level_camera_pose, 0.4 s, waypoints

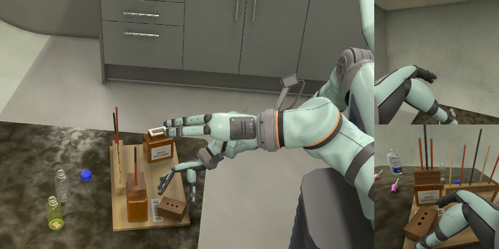R 7 1038 1077, -24 72 -65, -94 0 35, 79, tips 12 -7 104, 19 83 106, 6 86 106. L 30 534 715, -59 54 60, 80 33 50, 81, tips 13 10 103, 18 -89 104, 3 -89 105. Camera 1843, 2 60 80, 100 -3 0
R502759519476572435406500535079t500500500i500500500m500500500 L508633429441554560580533550081t500500500i500500500m500500500

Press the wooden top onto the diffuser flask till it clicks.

R501761518476572435406500535079t500500501i500503499m500501500
